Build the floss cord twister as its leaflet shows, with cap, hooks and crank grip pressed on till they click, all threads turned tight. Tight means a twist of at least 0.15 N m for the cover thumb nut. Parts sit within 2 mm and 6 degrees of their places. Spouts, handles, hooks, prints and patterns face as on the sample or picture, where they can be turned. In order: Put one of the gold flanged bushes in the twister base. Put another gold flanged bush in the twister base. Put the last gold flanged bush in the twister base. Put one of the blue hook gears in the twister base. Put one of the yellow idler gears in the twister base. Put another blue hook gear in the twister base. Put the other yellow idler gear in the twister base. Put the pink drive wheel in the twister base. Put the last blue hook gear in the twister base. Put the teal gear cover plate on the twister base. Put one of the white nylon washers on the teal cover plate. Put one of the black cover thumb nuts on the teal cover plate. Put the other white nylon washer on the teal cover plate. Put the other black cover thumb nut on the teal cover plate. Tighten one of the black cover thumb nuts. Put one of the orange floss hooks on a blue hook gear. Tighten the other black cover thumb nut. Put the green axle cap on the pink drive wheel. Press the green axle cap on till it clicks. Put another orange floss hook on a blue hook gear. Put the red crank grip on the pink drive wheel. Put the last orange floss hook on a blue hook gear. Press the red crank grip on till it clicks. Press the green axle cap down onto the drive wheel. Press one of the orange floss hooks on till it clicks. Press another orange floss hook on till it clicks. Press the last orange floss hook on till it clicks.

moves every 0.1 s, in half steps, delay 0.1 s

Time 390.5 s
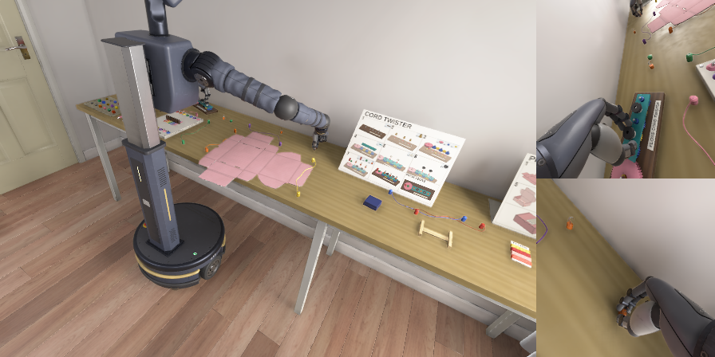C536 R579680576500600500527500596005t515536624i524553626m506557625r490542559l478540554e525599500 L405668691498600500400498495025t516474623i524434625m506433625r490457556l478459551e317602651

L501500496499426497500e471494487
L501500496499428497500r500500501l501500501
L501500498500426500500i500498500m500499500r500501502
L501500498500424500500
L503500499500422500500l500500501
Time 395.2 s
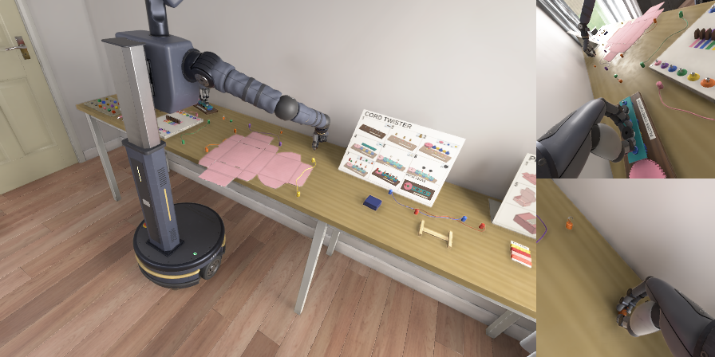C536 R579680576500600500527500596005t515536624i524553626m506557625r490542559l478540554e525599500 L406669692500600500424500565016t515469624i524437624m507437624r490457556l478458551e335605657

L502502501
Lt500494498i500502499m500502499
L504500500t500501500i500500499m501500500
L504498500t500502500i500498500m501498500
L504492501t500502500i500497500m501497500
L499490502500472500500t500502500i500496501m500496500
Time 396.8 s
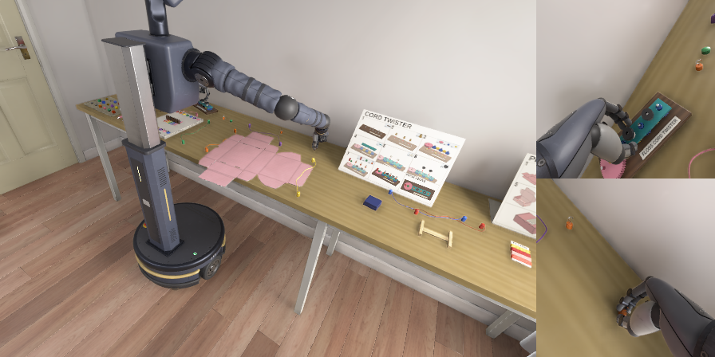C536 R579680576500600500527500596005t515536624i524553626m506557625r490542559l478540554e525599500 L405668691499600499419499442030t515476625i524431625m506431625r490459562l478460556e313601649

L502500501500414500500i500499500r500500502
L504500501502398501500r500500502
L506498502502388501500r500500502l500500502
L506498502502384501500
L503502503500384500500r500501501
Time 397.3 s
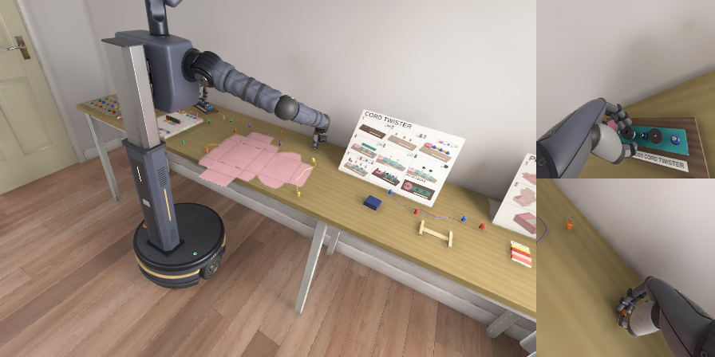C536 R579680576500600500527500596005t515536624i524553626m506557625r490542559l478540554e525599500 L406668691501600499493499400030t515476625i524430625m506431625r490459565l479461558e327614650

L501506503499386502500r500501501
L499506502499414502500e583528501
L500504500499458502500
Lt502500500
hold
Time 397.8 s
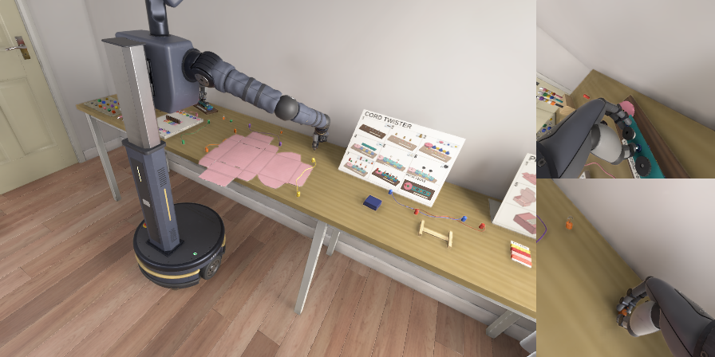C536 R580680576500600500527500596005t515536624i524553626m506557625r490542559l478540554e525599500 L406668691501600500560500420031t513476625i524430625m506431625r490460566l478461559e343621651

Lt503498499m500501500
Lt503498500i500505500m500505500
L499502502
Lt502499500m500505500
Li500505500m500500499
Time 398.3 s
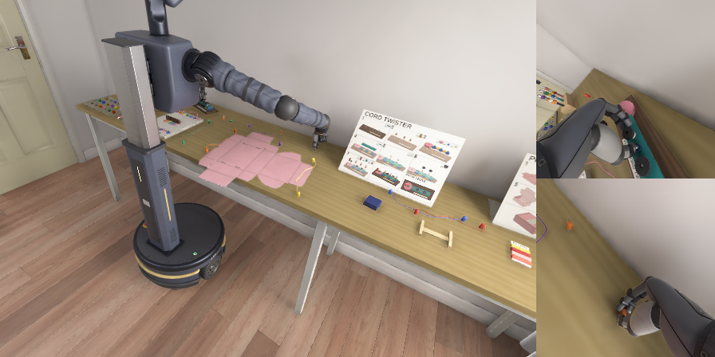C536 R579680576500600500527500596005t515536624i524553626m506557625r490542559l478540554e525599500 L406668691501600500560500420027t513476625i524434625m506434626r490460566l478461559e343620651

Lt503494499i500501500m500502499
Lt503488498i499503499m500505498r500500498l501500498
Lt504482496i499505498m500508497r500500497
Lt504481495i499507498m499508497l501500497
Lt504481495i499508498m499509497r500500497
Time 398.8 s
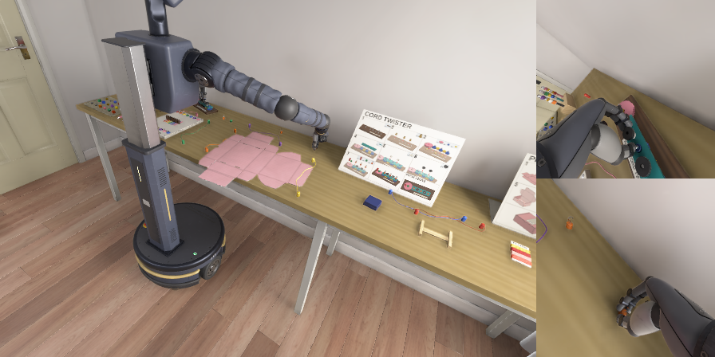C536 R579680576500600500527500596005t515536624i524553626m506557625r490542559l478540554e525599500 L406668691501600500560499420020t513471624i524437625m507436625r490460564l479460558e343620651

Lt502488497i499505499m500506498r500500497l501500498
L500504500500528500500t502487496i499506498m500507498l500500498
L501508498500574500500t501491498i499504499m500505499r500500497l500500498
L500510496500604500500t502490498l500500498
L498508495500614500500t502489497i499505499m500506498r500499497l500499498e400452495
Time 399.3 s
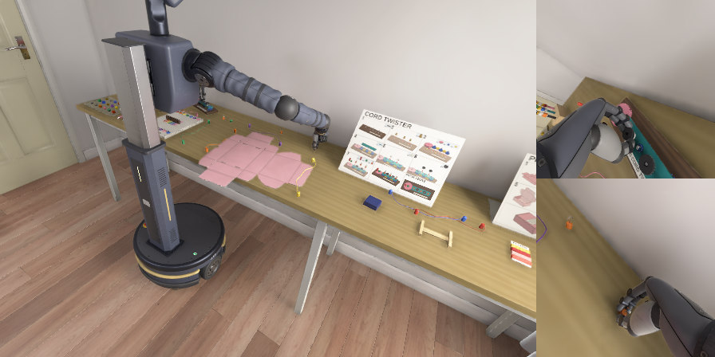C536 R580680576500600500527500596005t515536624i524553626m506557625r490542559l478540554e525599500 L406669691500600500530500405017t514470623i523438625m506437625r490460560l479460554e332617650

L495508496499616502500t502487496i499506498l500499498e405444492
L495508496497616501500t501486496i499507498m500507497r500499498l500499498e418444491
L495508496498606499500t501487496r500499498e442448495
L494508498498590499500l500499499e463452501
L494508498498578499500e483460506
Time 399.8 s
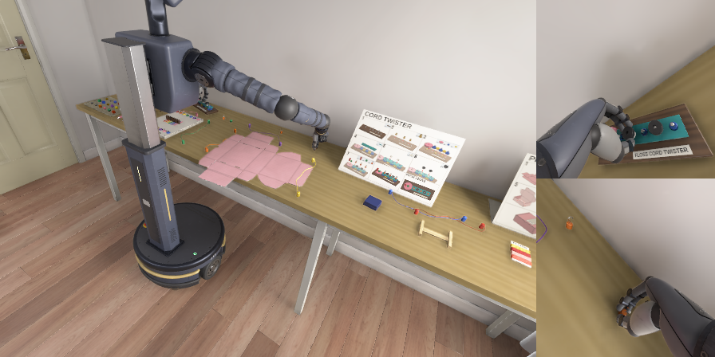C536 R579680576500600500527500596005t515536624i524553626m506557625r490542559l478540554e525599500 L406669691499600500436500423017t514468623i524437625m506437625r490459557l478459552e314603650

L496508500498572499500r499498499e493472506
L496508500498570499500
L495508502500568500500
L495508502499568502500
L495508502499574502500
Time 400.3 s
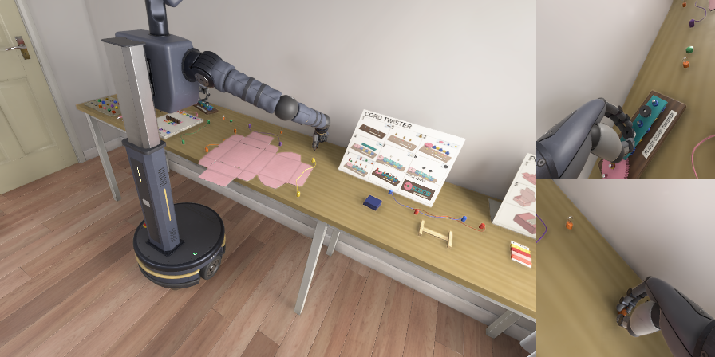C536 R580680576500600500527500596005t515536624i524553626m506557625r490542559l478540554e525599500 L406669692500600500403500477017t514468623i524436625m506437625r490457556l478458551e316599652

L497508503499580502500t500489497e545532510
L497508503498586499500e562542512
L497508501497600501500
L500508500499594502500
L500506500499556502500
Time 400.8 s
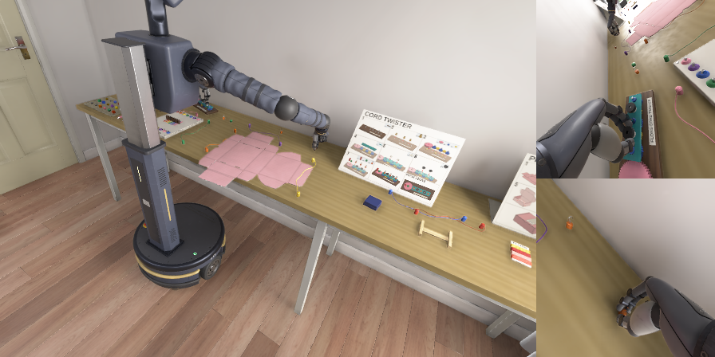C536 R579680576500600500527500596005t515536624i524553626m506557625r490542559l478540554e525599500 L406669692500600501415500553017t514468623i524436625m506437624r490457556l478458551e333606656

hold
hold
L500504500t500490497i499507498m500505498
L501500498500492500500t500496499i500503499m500502499
L498498499500454500500t500501500i500499500m500499500
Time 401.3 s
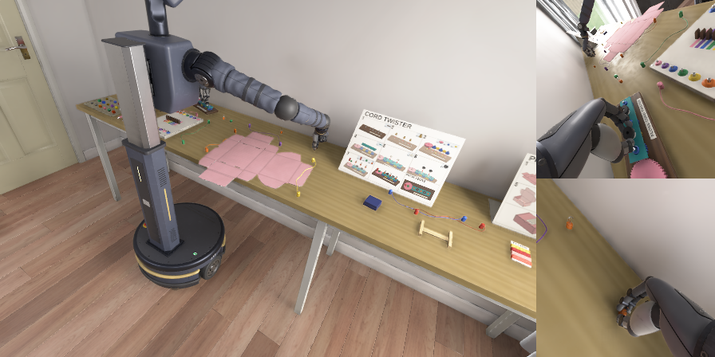C536 R579680576500600500527500596005t515536624i524553626m506557625r490542559l478540554e525599500 L406669692500600500424499565016t513469623i524437625m506438624r490457556l478458551e335606657

L496494500500414500500t500501500i500497500m500498500
L496494499500402500500t501502500i500496500m500497500e414484474
L497496497500408500500t501504500i500497500m500497500
L500498496501416498500t500503500i500498500
L501500496501422498500t500502500
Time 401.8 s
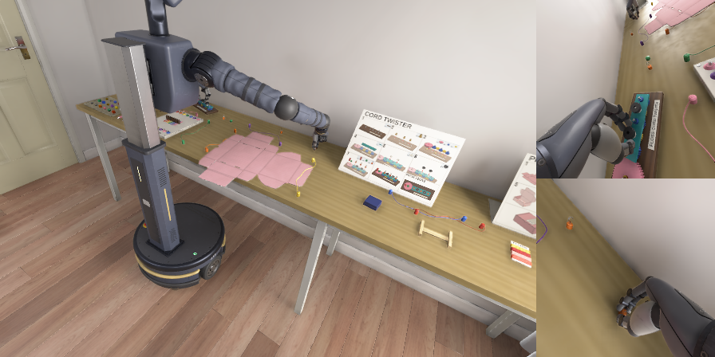C536 R579680576500600500527500596005t515536624i524553626m506557625r490542559l478540554e525599501 L405668691498600500400498498025t513473623i524433625m506433625r490457556l478458551e316602651

L501500496499428497500m500499500r500501501l500500501
L501500496499428497500t501502500i500499500m500498500r500502504l501502503
L501500496500426500500r500501503l501502505
Rt502507498 L503500499500424500500t501502500r500502504
L504500501500420500500t501501500r500502503l500501504
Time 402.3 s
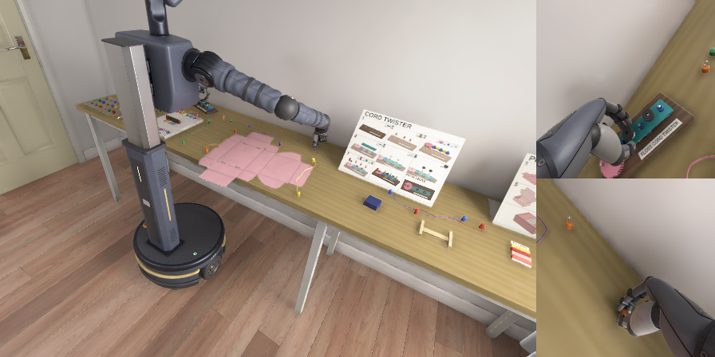C536 R579680576500600500527500596005t515536624i524553626m506557625r490542559l478540554e525599501 L406668690499600499423499436029t514475623i524431625m506431625r490459559l479460555e313604649

L504500501500406500500r500501503l500500502
L504500501500392500500t501500500l500500502
L504500501502386501500t500500501r500500502l501500502
L504500501502384501500m500499501r500500502
L503502503499384502500r500500502e607546506
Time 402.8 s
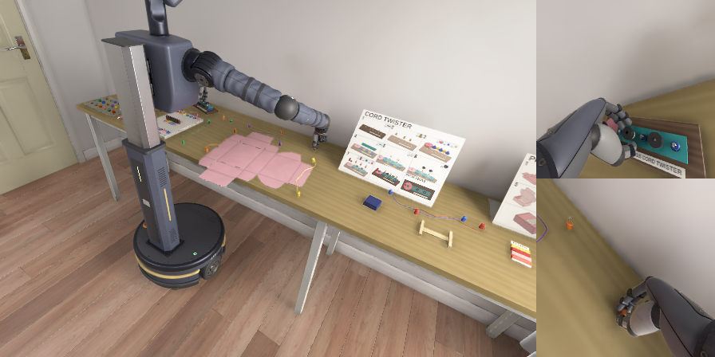C536 R579680576500600500527500596005t515536624i524553626m506557625r490542559l478540554e525599500 L407668691501600500504500400030t515476624i524431625m506431625r490460563l479461558e330618649

L500506504499396502500r500500502
L499504502499436502500
Lt501500500
Lt503500500
L501502503499500502500t504500500
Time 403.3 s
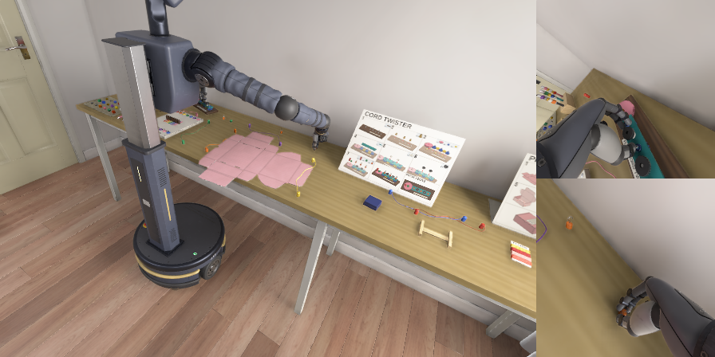C536 R579680576500600500527500596005t516536624i524554626m506557625r490542559l478540554e525599500 L407668691501600500560500420030t513476624i524431625m506430626r490460565l479461559e344623649

hold
L502502501t504500500
Lt503500500i500504500m500506499
hold
L499502502t502500500i500504500m500505500
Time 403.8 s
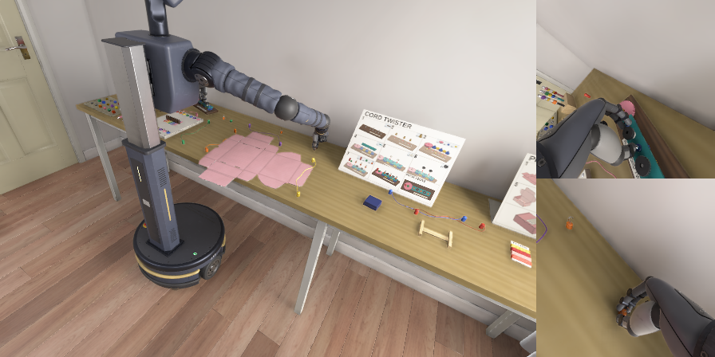C536 R579680576500600500527500596005t516536624i524554626m506557625r490542559l478540554e525599500 L407668691500600500560500420029t513476624i524433625m506433625r490460565l479461559e344623649

Li500504500m500499500
Lt502497500i499500500m500501500
Lt503491498i499502499m500503498r500499499l500500499
Lt503485497i499505498m500507497r500500497l500500497
Lt504483496i499507498m500508497l501500497
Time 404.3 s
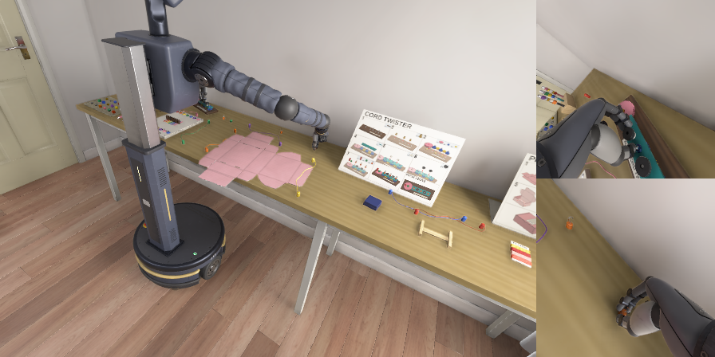C536 R579680576500600500527500596005t516536624i524554626m506557625r490542559l478540554e525599500 L407668691500600500560500420026t512476624i523435625m506435625r490460565l479461559e344623650

L501502503r500500497
Lt503488497i499506499m500506498r500500497l501499498
L500500500500510500500t502489498l500500498
L501506498500550500500t502488497r500500497l500500498
Rt500507498 L501510496500592500500m499506498r500499497l500500498e414468502
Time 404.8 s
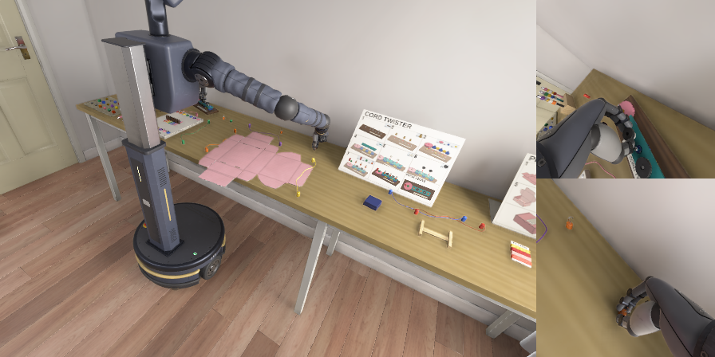C536 R579680576500600500527500596005t516536624i524553626m506557625r490542559l478540554e525599500 L407669691500600500554500416017t514470623i523438625m506437624r490460561l479460555e340622649

L500510496500612500500t502487496i499507498m499508498l500499498e396454500
L497508497498616499500r500499498l500499498e398450494
L494508498498616499500e410448490
L494508498498612499500r500499498l500499499e427442494
L494508498498598499500e454444502
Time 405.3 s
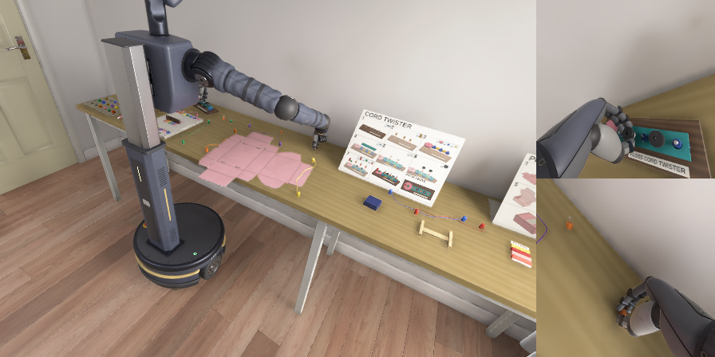C536 R579680576500600500527500596005t515536624i524553626m506557626r490542559l478540554e525599500 L407669691500600500458500409016t514469623i523438625m506438624r490459557l478460552e317608649

L494508498498584499500
L494508500500576500500t500488497i499508498r499498499l500499499
L494508500500572500500
L495508502499568502500
L494508504497568501500
